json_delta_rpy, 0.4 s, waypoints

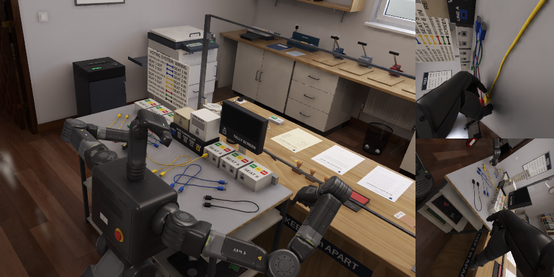R 506 -395 1073, 34 0 -94, 0 100 0, 72, tips 15 -12 123, 15 106 124, 6 44 74, -10 40 66, -22 39 59. L 398 657 873, -24 68 -69, -94 -33 0, 17, tips 15 -24 124, 15 -69 125, 6 -43 74, -10 -41 66, -21 -39 60. Base. Camera -538 -845 1941, 63 60 -49, 72 -69 9

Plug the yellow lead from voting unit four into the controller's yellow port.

{"right": {"position": {"x": 0.1, "y": 0.1, "z": 0.0}, "rotation": {"roll": 0.0, "pitch": 0.1, "yaw": 0.0}, "thumb": {"thumb_x": -0.2, "thumb_y": 0.3, "thumb_z": 0.1}, "index": {"index_x": 0.1, "index_y": 0.1, "index_z": 0.3}, "middle": {"middle_x": -0.1, "middle_y": -0.3, "middle_z": 0.5}, "ring": {"ring_x": 0.0, "ring_y": 0.1, "ring_z": -0.1}, "little": {"little_x": 0.2, "little_y": 0.0, "little_z": 0.6}}, "left": {"position": {"x": 0.1, "y": -0.2, "z": 0.1}, "rotation": {"roll": -0.1, "pitch": 0.0, "yaw": 0.1}, "grip": 0.10, "thumb": {"thumb_x": 0.0, "thumb_y": -4.0, "thumb_z": 0.0}, "index": {"index_x": 0.0, "index_y": 7.1, "index_z": 0.1}, "middle": {"middle_x": 0.3, "middle_y": -0.1, "middle_z": 0.0}, "ring": {"ring_x": 0.0, "ring_y": -0.1, "ring_z": 0.0}, "little": {"little_x": 0.2, "little_y": 0.1, "little_z": 0.0}}}
